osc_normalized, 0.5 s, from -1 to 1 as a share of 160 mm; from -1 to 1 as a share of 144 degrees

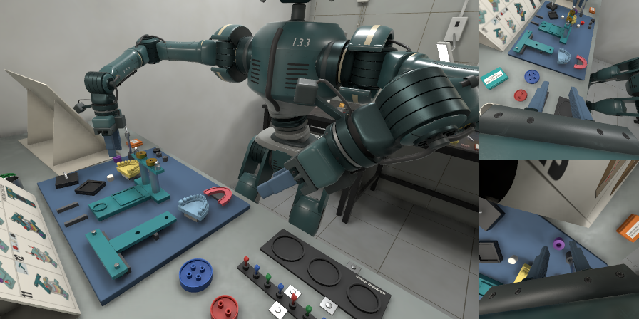R 423 -397 906, 0 0 -100, -73 -68 0, 40. L 461 197 1041, 0 -71 -71, -100 0 0, 41. Base. Camera 759 342 1249, -72 -52 -46, -60 80 3

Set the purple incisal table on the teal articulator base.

[0.000, 0.005, -0.119, 0.000, 0.000, 0.000, 0.28, 0.000, 0.000, 0.000, 0.000, 0.000, 0.000, 0.26, 0.000, 0.000, 0.000]
